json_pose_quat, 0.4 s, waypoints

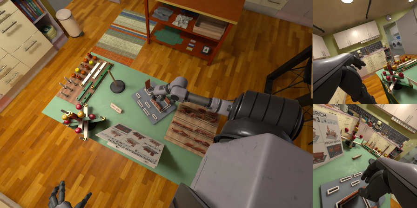R 359 -350 194, 0 11 -99, 96 26 3, 21, tips 15 29 124, 22 65 125, 5 65 125, -11 40 66, -27 38 59. L 394 238 394, 49 -28 -82, -87 -9 -49, 96, tips 15 12 123, 26 -105 124, 5 -106 125, -16 -106 122, -40 -102 103. Base. Head -59 69. Camera 189 -48 1001, 19 -31 -93, -85 -52 0
{"right": {"position": [0.359, -0.350, 0.194], "rotation": [0.035, -0.606, -0.793, -0.045], "gripper": 0.021, "thumb": [0.015, 0.029, 0.124], "index": [0.022, 0.065, 0.125], "middle": [0.005, 0.065, 0.125], "ring": [-0.011, 0.040, 0.066], "little": [-0.027, 0.038, 0.059]}, "left": {"position": [0.394, 0.238, 0.394], "rotation": [0.078, -0.680, 0.670, -0.287], "gripper": 0.096, "thumb": [0.015, 0.012, 0.123], "index": [0.026, -0.105, 0.124], "middle": [0.005, -0.106, 0.125], "ring": [-0.016, -0.106, 0.122], "little": [-0.040, -0.102, 0.103]}, "base": [0.000, 0.000, 0.000], "head": [-1.023, 1.202]}

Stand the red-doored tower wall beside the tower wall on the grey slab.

{"right": {"position": [0.246, -0.285, 0.175], "rotation": [0.060, -0.408, -0.911, -0.020], "ring": [-0.011, 0.040, 0.065]}, "left": {"rotation": [0.078, -0.681, 0.669, -0.287]}, "head": [-1.021, 1.201]}
